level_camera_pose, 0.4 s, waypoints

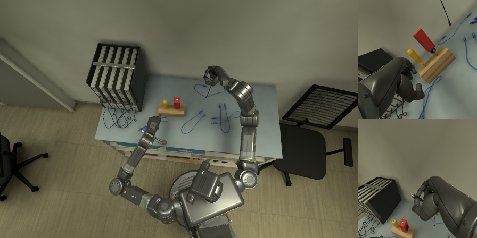R 133 822 536, -70 69 20, 6 -22 97, 0, tips 18 36 106, 19 55 108, 7 45 63, -10 42 56, -22 42 51. L -131 1222 443, 4 91 42, -28 42 -86, 18, tips 17 -24 107, 17 -70 108, 7 -44 74, -10 -40 66, -22 -40 59. Base. Camera 1354, 1 93 36, 100 -1 0
R533705384430569520506478597000t500500500i500500500m500500500r500500500l500500500 L467806361504591542472542414018t500500500i500500500m500500500r500500500l500500500 B500500500

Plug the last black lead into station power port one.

R532705375430569519506479598000t502512494i503489492l501500500 Ll501500499
